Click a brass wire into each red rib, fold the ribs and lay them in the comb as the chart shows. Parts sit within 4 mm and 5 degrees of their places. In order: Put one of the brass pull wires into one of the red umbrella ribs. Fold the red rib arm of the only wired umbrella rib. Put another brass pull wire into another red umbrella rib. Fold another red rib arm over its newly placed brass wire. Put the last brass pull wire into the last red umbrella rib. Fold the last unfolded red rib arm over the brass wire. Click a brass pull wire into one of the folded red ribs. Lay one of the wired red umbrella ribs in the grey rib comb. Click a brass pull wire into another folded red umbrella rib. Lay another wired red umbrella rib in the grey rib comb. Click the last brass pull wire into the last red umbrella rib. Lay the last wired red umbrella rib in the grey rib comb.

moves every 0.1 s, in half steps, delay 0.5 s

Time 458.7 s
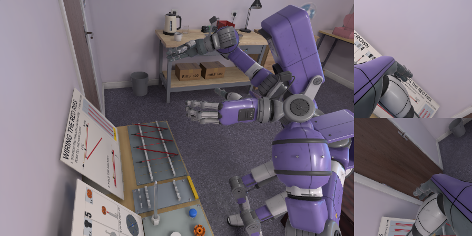C537 R502576461414525455467540586096t515488623i521606624m504606625r487607622e574587522 L525574370434517573574495567096t515512623i521394624m504394625r487393622e585619300

hold
R500494500e494504498 L500494500e492502506
R502480500e484506492 L502480500e480502519
R502462500e476500489 L502462502e473494529
R502450500500500502500e478490487 L502450502500500502500e473480531
R500446500e480482485 L502444500e473472531
R500454500e486480486 L500454500e481474525
R500460500e490478490 L498462500e487476520
R500464500e492478490 L498464500e489478520
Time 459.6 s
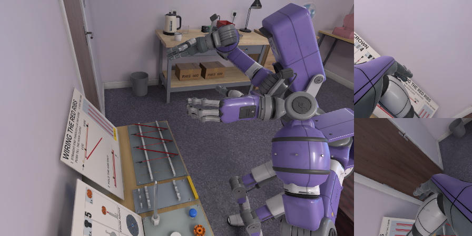C537 R502572461414525455467540586096t515488623i521606624m504606625r487607622e571587521 L526570370434517574574496567096t515512623i521394624m504394625r487393622e582619304

R498466500e490480490 L498466500e487480524
R496474500e492484492 L498472500500500498500e491488526
R496490498500500498500e494494494 L498490500e493500524
Re496502496 L498502500e496508514
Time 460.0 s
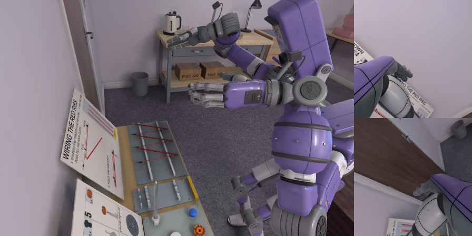C537 R503562461414524455467540586096t515488623i521606624m504606625r487607622e568583518 L526560370434516574574496567096t515512623i521394624m504394625r487393622e578613309

hold
hold
hold
hold
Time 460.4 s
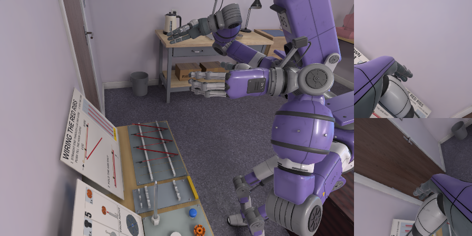C537 R502557461414525455467540585096t515488623i521606624m504606625r487607622e566580517 L525554370435517574574495567096t515512623i521394624m504394625r487393622e576610314

B502496503
R500500500 B505490507
B509483513
B513477517
B517472521
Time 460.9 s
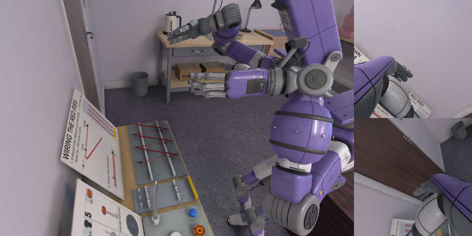C537 R502557461414525455467540586096t515488623i521606624m504606625r487607622e566580516 L525555370434517574574495567096t515512623i521394624m504394625r487393622e575611314

B519468524
B520466526
B520466526
B519467525
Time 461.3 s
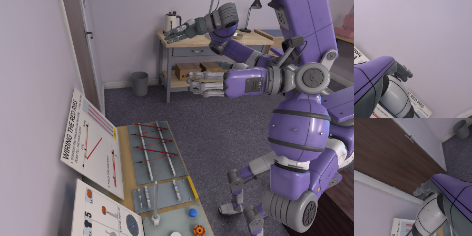C537 R497557462416525453464540584096t515488623i521606624m504606625r487607622e558580520 L523555372432517571572495569096t515512623i521394624m504394625r487393622e575611318

B518468524
R500500500 B516471521
B513477517
B509483513
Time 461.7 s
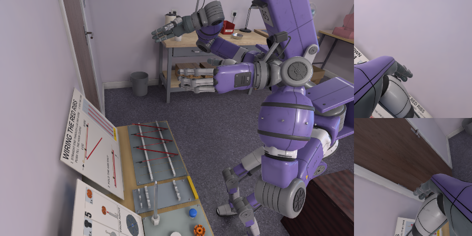C537 R484557464419525447459540582096t515488623i521606624m504606625r487607622e541580526 L516555376427517566567495574096t515512623i521394624m504394625r487393622e572611326

B505490508
hold
L502498498
hold
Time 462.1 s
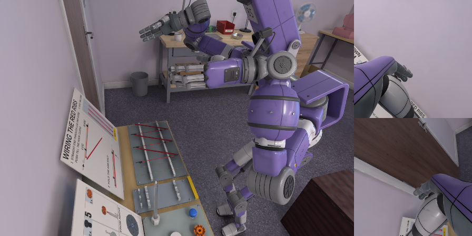C537 R473557465423525442454540579096t515488623i521606624m504606625r487607622e527580530 L511555380423517562562495578096t515512623i521394624m504394625r487393622e570611333

hold
hold
hold
hold
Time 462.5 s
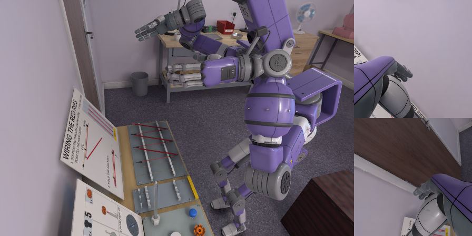C537 R471557465424525441452540578096t515488623i521606624m504606625r487607622e523580531 L510555380422517561561495579096t515512623i521394624m504394625r487393622e569611334

hold
Li499500500m500504500
Li498500500m500524497r500516501
Li496500500m501550480r500543492
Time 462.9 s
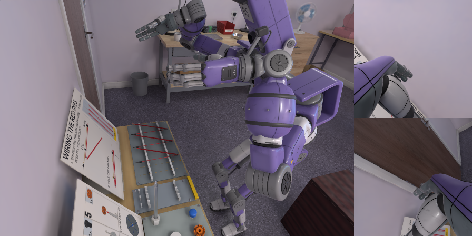C537 R471557465424525441452540578096t515488623i521606624m504606625r487607622e524580531 L510555380422517561561495579096t515512623i521394624m504394625r487393622e569611334

Li495500500m502554456r502562465
Lm502533457r503547448
Lm501511475
Lm500503493r501503481
Lm500501495r500501494
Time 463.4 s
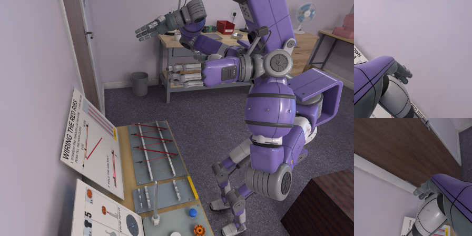C537 R471557465424525441452540578096t515488623i521606624m504606625r487607622e523580531 L510555380422517561561495579089t515512623i519395624m504422620r487414622e569611334

Lr500499496
hold
Ri501500500m501500500r500484501
Ri502500500r500456492
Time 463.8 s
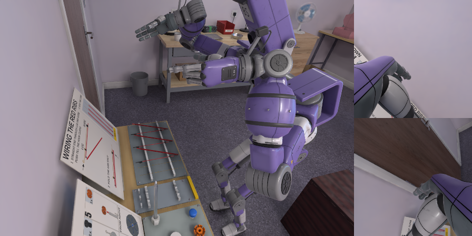C537 R471557465424525441452540578096t515488623i521606624m504606625r487607622e523580531 L510555380422517561561495579071t515512623i515396624m506456579r490461570e569611334

Ri502500500m502500500r502438465
Rr503454448
hold
Rr501497481
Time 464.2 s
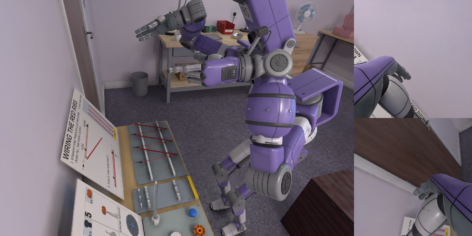C537 R471557465424525441452540578096t515488623i521606624m504606625r487603622e523580531 L510555380422517561561495579071t515512623i515396624m506456574r490460567e569611334

Rr500500492
hold
R500502498
R501504494498498498500
